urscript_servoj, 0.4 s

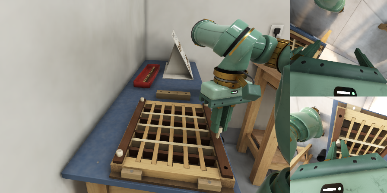R joints 120 11 -92 93 -111 110 -51, 487 6 100, 0 0 -100, 99 12 0, 15. L joints 129 52 -71 127 -107 140 -149, 356 206 221, 0 0 -100, 0 100 0, 110. Torso joints 195. Base. Camera 742 349 361, -16 -89 -42, -98 18 0
servoj([2.0948, 0.1953, -1.6111, 1.6188, -1.9309, 1.9123, -0.8851]) # right
rq_move(221) # right
servoj([2.2600, 0.9028, -1.2431, 2.2194, -1.8716, 2.4429, -2.6090]) # left
rq_move(0) # left
set_torso([0.195])
set_base([0.000, 0.000, 0.0000])

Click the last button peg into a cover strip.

servoj([2.0821, -0.0362, -1.6371, 1.3471, -1.9220, 1.8855, -0.9964]) # right
rq_move(255) # right
servoj([2.2592, 0.9026, -1.2419, 2.2192, -1.8708, 2.4419, -2.6079]) # left
set_base([0.000, 0.000, 0.0001])
